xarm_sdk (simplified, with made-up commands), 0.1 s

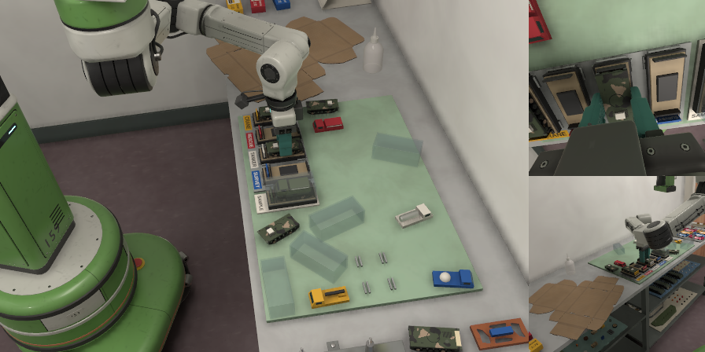R 551 221 50, 0 0 -100, 36 -93 0, 38. Base. Camera 802 -723 935, -22 67 -71, 97 23 -8
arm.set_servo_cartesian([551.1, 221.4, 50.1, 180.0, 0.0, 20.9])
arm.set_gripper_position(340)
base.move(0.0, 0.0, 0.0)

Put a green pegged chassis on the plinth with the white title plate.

arm.set_servo_cartesian([551.2, 221.4, 48.0, 180.0, -0.1, 20.9])
arm.set_gripper_position(477)
base.move(-0.1, 0.0, 0.0)
